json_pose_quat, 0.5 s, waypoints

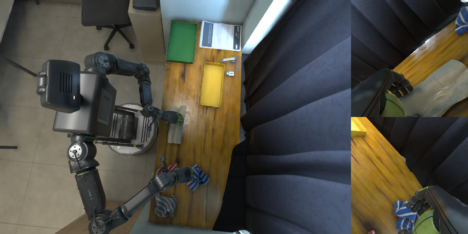R 510 -286 901, -1 0 -100, 97 25 -1, 46, tips 15 16 124, 21 77 125, 4 77 125, -13 78 122, -28 79 109. L 454 0 777, 39 -4 -92, -91 12 -39, 47, tips 15 -16 124, 21 -78 126, 4 -78 125, -13 -78 122, -28 -80 109. Base. Camera 467 -190 1922, -2 20 -98, 100 8 0
{"right": {"position": [0.510, -0.286, 0.901], "rotation": [0.002, -0.613, -0.790, 0.002], "gripper": 0.046, "thumb": [0.015, 0.016, 0.124], "index": [0.021, 0.077, 0.125], "middle": [0.004, 0.077, 0.125], "ring": [-0.013, 0.078, 0.122], "little": [-0.028, 0.079, 0.109]}, "left": {"position": [0.454, 0.000, 0.777], "rotation": [0.136, -0.646, 0.737, -0.147], "gripper": 0.047, "thumb": [0.015, -0.016, 0.124], "index": [0.021, -0.078, 0.126], "middle": [0.004, -0.078, 0.125], "ring": [-0.013, -0.078, 0.122], "little": [-0.028, -0.080, 0.109]}, "base": [0.000, 0.000, 0.000]}

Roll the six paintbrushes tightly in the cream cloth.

{"right": {"position": [0.510, -0.286, 0.900], "ring": [-0.013, 0.077, 0.122]}, "left": {"position": [0.449, 0.000, 0.775], "rotation": [0.123, -0.648, 0.740, -0.130], "gripper": 0.064, "thumb": [0.016, -0.002, 0.124], "index": [0.021, -0.083, 0.126], "middle": [0.004, -0.083, 0.125], "ring": [-0.013, -0.083, 0.122], "little": [-0.028, -0.085, 0.109]}}
